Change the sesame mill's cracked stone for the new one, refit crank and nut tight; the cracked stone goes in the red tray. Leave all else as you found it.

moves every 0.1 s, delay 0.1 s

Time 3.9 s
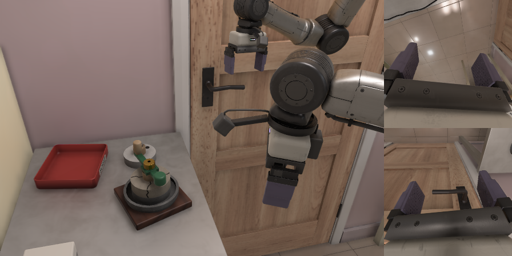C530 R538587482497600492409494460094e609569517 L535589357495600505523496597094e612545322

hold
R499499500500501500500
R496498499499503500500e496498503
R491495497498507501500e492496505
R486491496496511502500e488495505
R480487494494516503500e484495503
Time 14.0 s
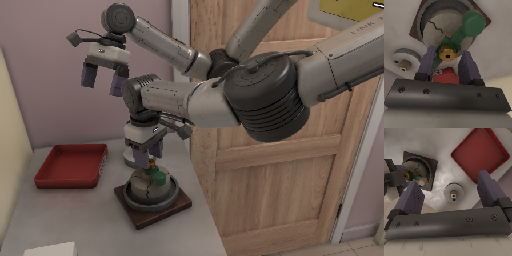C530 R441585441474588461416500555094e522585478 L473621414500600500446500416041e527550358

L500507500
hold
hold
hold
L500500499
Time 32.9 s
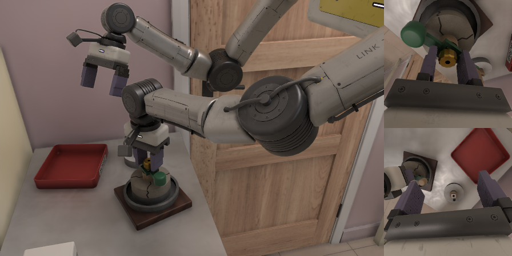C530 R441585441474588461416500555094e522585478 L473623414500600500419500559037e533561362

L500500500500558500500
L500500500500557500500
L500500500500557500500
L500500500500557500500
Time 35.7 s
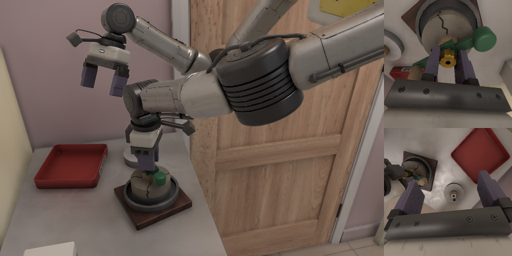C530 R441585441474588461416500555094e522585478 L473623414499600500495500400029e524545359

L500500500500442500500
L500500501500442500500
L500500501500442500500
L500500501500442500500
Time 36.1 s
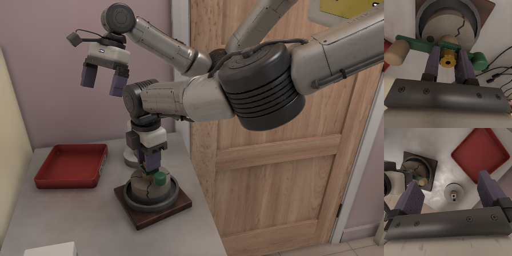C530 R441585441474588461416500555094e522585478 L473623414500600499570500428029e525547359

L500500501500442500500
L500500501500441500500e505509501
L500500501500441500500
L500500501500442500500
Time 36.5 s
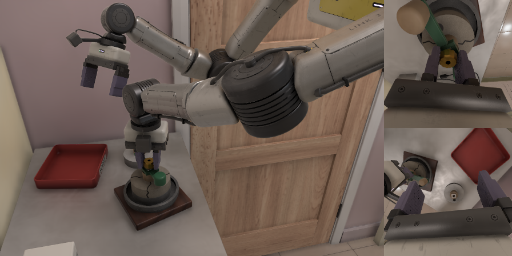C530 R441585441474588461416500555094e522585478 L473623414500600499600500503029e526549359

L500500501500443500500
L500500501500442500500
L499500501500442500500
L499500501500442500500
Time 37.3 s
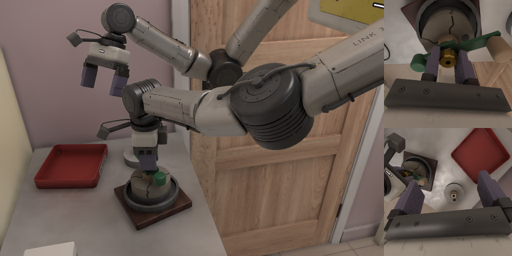C530 R441585441474588461416500555094e522585478 L473623414501600500489500599029e530555360

L499500500500442500500
L499499500500442500500
L499499500500442500500
L499498500500442500500
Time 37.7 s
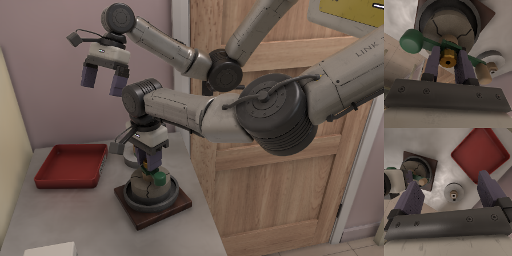C530 R441585441474588461416500555094e522585478 L473623414501600501420500560029e532560361

L499498500499443500500
L499497500499447500500
L499497500500455500500
L500497500500473500500
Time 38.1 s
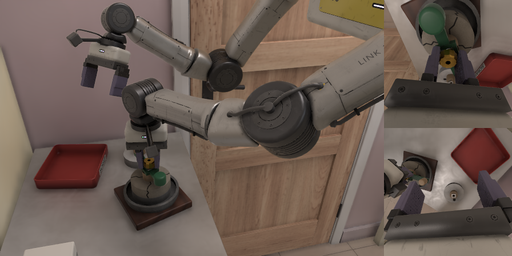C530 R441585441474588461416500555094e522585478 L473623414500600501401500486029e535563363

L500497500500489500500
hold
hold
L500500500500500500500
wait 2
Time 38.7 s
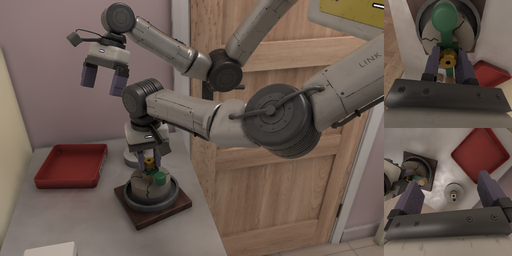C530 R441585441474588461416500555094e522585478 L473623414500600501405500469029e536564363

hold
L500500500500500500510
L500500500500500500508
hold
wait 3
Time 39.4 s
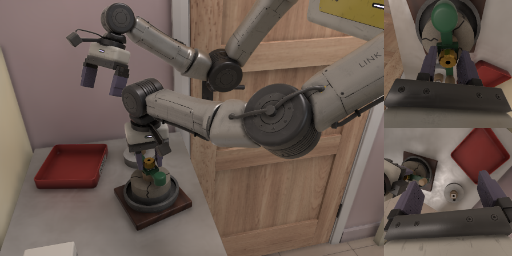C530 R441585441474588461416500555094e522585478 L473623414500600501405500469037e536564363

L500500500500502500500
L500499500500515500500
L500497500500531500500
L500498500500544500500
L500499500500551500500
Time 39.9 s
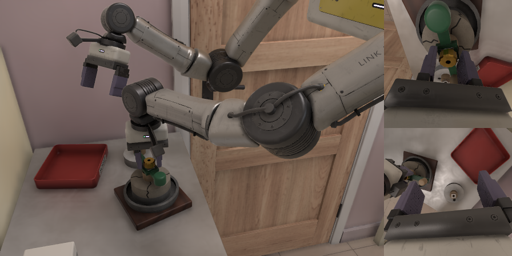C530 R441585441474588461416500555094e522585478 L473623414500600501400500490037e535563363

L501501500500554500500
L500500499500555500500
L500500499500556500500
L500500500500555500500
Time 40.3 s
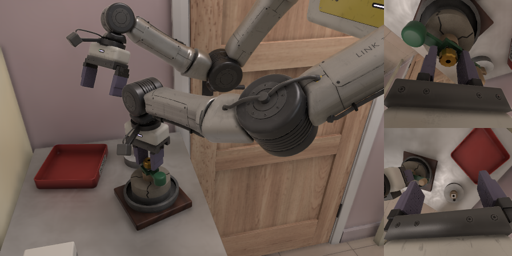C530 R441585441474588461416500555094e522585478 L473623414500600500420500561037e532559360

L500501500500555500500
L500501500500555500500
L500500500500556500500
L500500500500555500500
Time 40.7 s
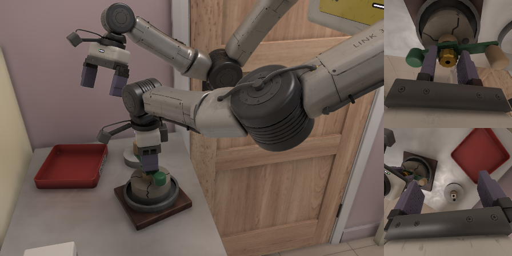C530 R441585441474588461416500555094e522585478 L473623414500600500487500599037e530555359

L500500500500551500500
L500500500500546500487
L500500500500532500500
L500500500500515500500
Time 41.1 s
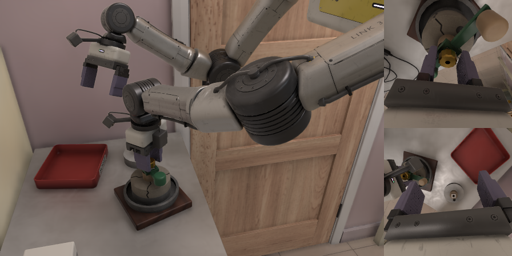C530 R441585441474588461416500555094e522585478 L473623414500600500556500583037e528552359

L500500500500491500500
L500500501500471500500e504507502
L500500501500456500500
L500500501500448500494
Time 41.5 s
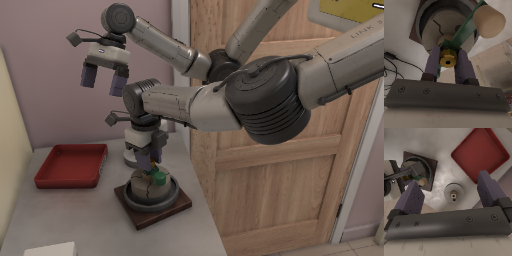C530 R441585441474588461416500555094e522585478 L473623414500600499552500585029e528553359

L500500501500444500500
L500500501500443500500
L500500501500443500500
L500500501500443500500
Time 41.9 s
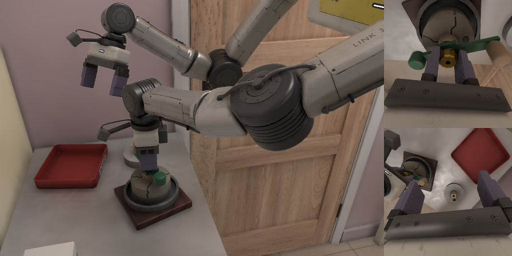C530 R441585441474588461416500555094e522585478 L473623414500600500479501598028e530556360

L500499500500444500500
L500499500500444500500
L500498500500444500500
L500498500500444500500
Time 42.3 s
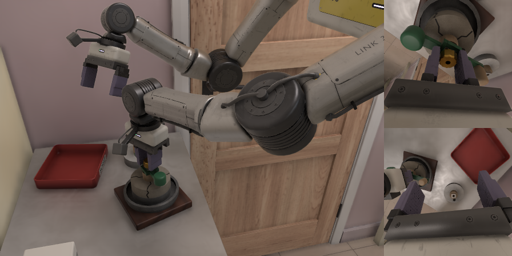C530 R441585441474588461416500555094e522585478 L473623414501600500415500552028e532559361

L500497500500448500500e508510505
L500497500500454500500
L500497500500469500500
hold
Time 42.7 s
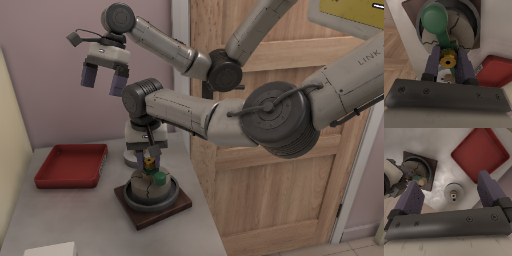C530 R441585441474588461416500555094e522585478 L473623414500600500402500482028e535563363

hold
hold
L500500500500500500500
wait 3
L500500500500500500510
L500500500500500500508
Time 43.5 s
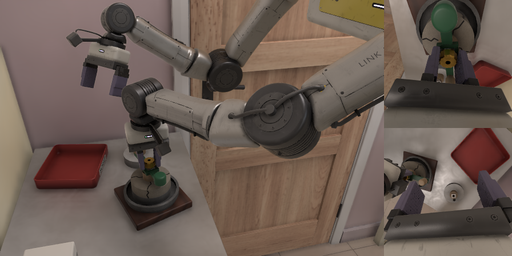C530 R441585441474588461416500555094e522585478 L473623414500600500405500470028e536564363

hold
hold
hold
hold
L500500500500504500500
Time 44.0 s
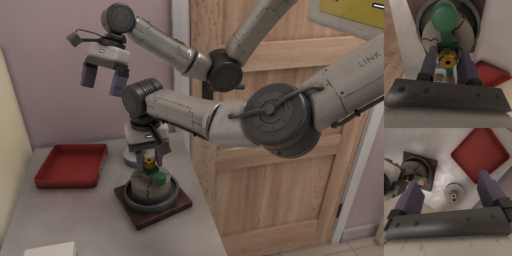C530 R441585441474588461416500555094e522585478 L473623414500600500405500470036e536564363

L500498500500519500500
L500497500500535500500
L500498500500547500500
L500500500500553500500
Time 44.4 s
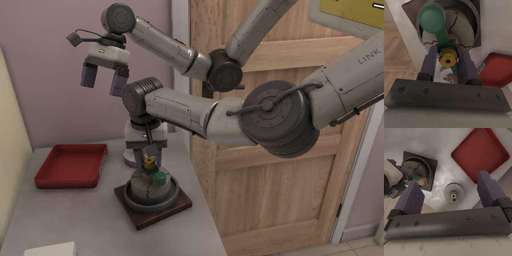C530 R441585441474588461416500555094e522585478 L473622414500600500400500503036e535563362

L500501500500555500500
L500500500500555500500
L500500500500555500500
L500500500500556500500
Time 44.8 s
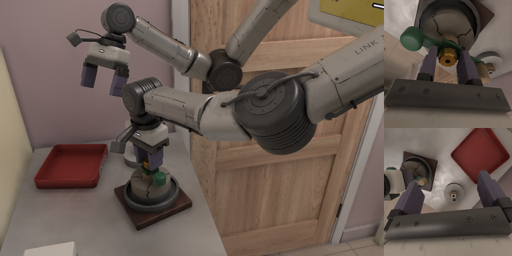C530 R441585441474588461416500555094e522585478 L473622414500600500431500572036e532559360

L500501499500556500500
L500501499500555500500
L500501500500555500500
L500500501500554499500
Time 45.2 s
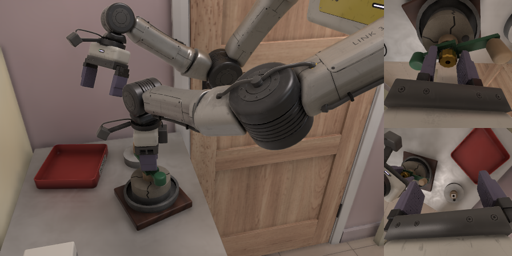C530 R441585441474588461416500555094e522585478 L473623414500600499503501600036e529555359

L500500500500550499500
L499500500501542500487
L500500499501527500500
L500500500500508500500
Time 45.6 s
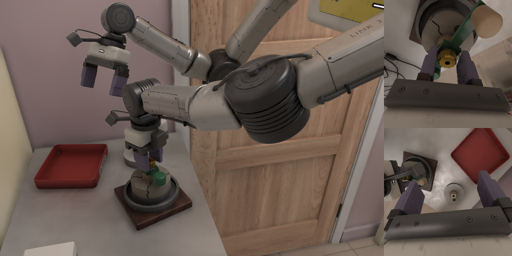C530 R441585441474588461416500555094e522585478 L473623414500600500564500577036e527552359

L500500500500485500500
L500500501500466500500
L500500501500452500500e506510502
L500500501500446500494
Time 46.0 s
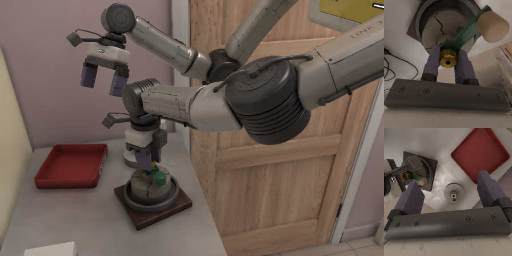C530 R441585441474588461416500555094e522585478 L473623414501600500541500591029e528552359

L500500501500444500500
L500500501500443500500
L500500501500443500500
L500500501500444500500
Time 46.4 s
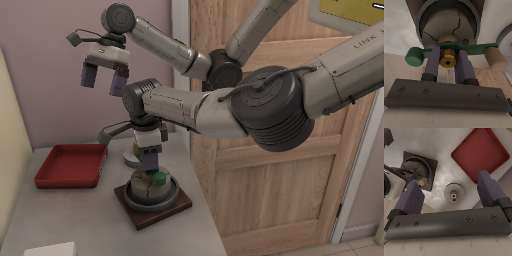C530 R441585441474588461416500555094e522585478 L473623414501600500463500593029e530556359

L500499501500444500500
L500499501500444500500
L500498501500443500500
L500498501500445500500
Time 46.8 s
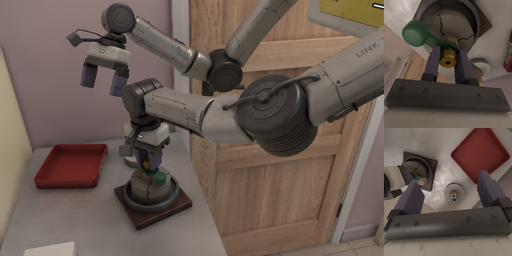C530 R441585441474588461416500555094e522585478 L473623414500600500408500538029e532560360

L500497501500449500500
L500497501500458500500
L500497501500475500500
hold
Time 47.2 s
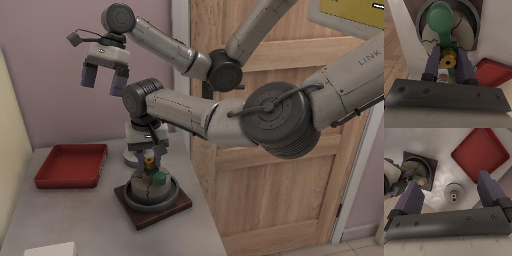C530 R441585441474588461416500555094e522585478 L473623414500600500404500473029e535563362

hold
L500500500500500500500
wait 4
L500500500500500500510
L500500500500500500508
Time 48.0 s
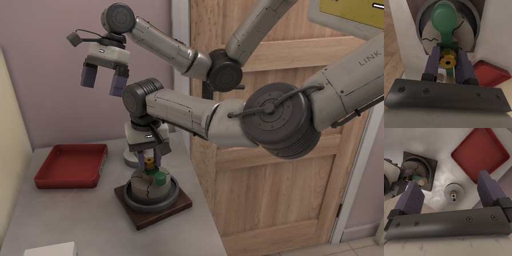C530 R441585441474588461416500555094e522585478 L473623414500600500405500470029e535563362

hold
hold
L500499500500508500500
L500498501500524500500
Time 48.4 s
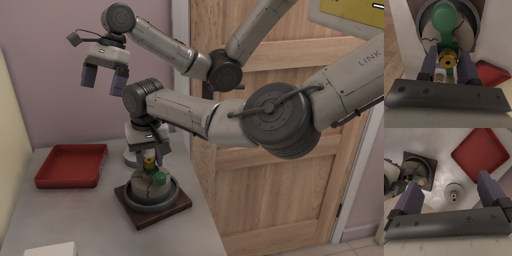C530 R441585441474588461416500555094e522585478 L473623414500600500404500471037e535563362

L500498501500539500500
L500499500500549500500
L500500499500554500500
L500500499500555500500
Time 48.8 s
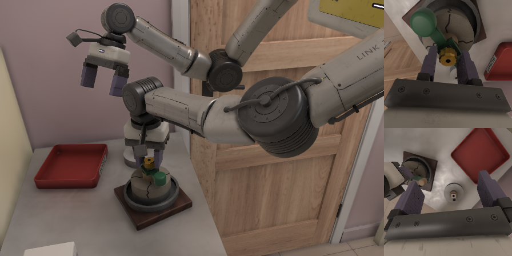C530 R441585441474588461416500555094e522585478 L473622414500600500404500527037e533561361

L500501500500555500500
L500501500500555500500
L500500500500556500500
L500500500500556500500
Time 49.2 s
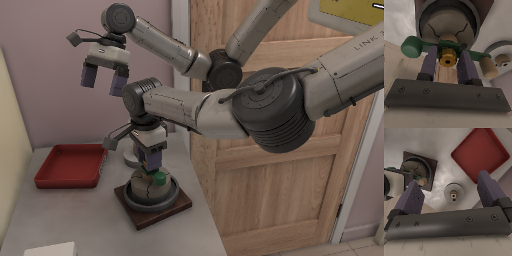C530 R441585441474588461416500555094e522585478 L473622414500600500451500587037e530557359

L500500500500555500500
L500501500500555500500
L500500500500553500500
L500500500500548500500
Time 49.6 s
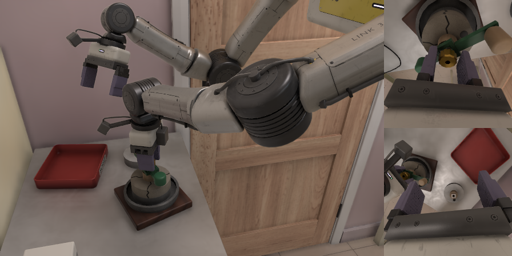C530 R441585441474588461416500555094e522585478 L473623414500600500528500596037e528553359

L500500500500538500487
L500500500500522500500
L500500500500501500500
L500500501500479500500
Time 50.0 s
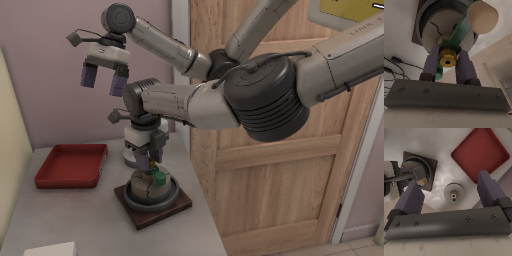C530 R441585441474588461416500555094e522585478 L473623414500600499566500575029e527551358

L500500501500461500500
L500500501500450500500e506510502
L500500501500445500494
L500500501500443500500
